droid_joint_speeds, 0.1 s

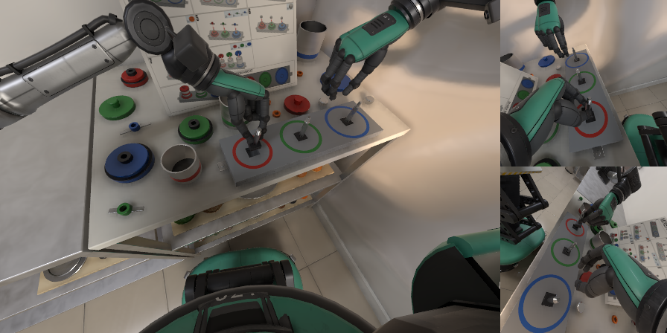R joints 131 69 -112 95 135 -81 -73, 489 -270 111, 0 0 -100, -10 99 0, 24, tips 15 28 124, 24 66 125, 7 66 125, -10 40 66, -21 39 60. L joints 88 35 -70 112 98 -64 10, 406 -62 80, -36 -16 -92, -37 93 -2, 0, tips 15 -36 124, 17 -57 126, 7 -45 63, -10 -43 56, -22 -42 51. Torso joints 151. Base. Camera 183 -11 350, 48 -10 -87, -14 -99 4

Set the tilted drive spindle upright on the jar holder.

[0.00, 0.00, 0.00, 0.00, 0.00, 0.00, 0.00, 0.75, 0.000, 0.000, 0.000, 0.000, 0.000, 0.000, 0.000, 0.000, 0.000, 0.000, 0.000, 0.000, 0.000, 0.000, 0.000, -0.22, -0.07, 0.13, -0.40, 0.52, -0.11, -0.20, 1.00, 0.000, 0.000, 0.000, 0.000, 0.000, 0.000, 0.000, 0.000, 0.000, 0.000, 0.000, 0.000, 0.000, 0.000, 0.000, 0.000, 0.000, 0.000, 0.00]
